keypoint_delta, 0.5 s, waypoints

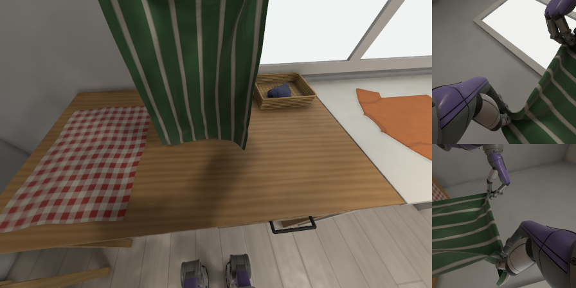R 79 -11 356, -8 64 76, -88 -41 25, 0, tips 17 38 124, 21 49 125, 7 49 125, -13 47 121. L -164 -8 331, -8 65 76, -20 74 -65, 0, tips 15 -39 124, 22 -51 126, 4 -49 125, -13 -47 121. Base. Head -6 54. Camera 1260, 0 81 59, 100 0 0

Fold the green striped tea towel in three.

R500500500t503535481i498479489m498490494r500500500 L500500500t506464480i497523488m500510494r500499500 B500500500 E500500
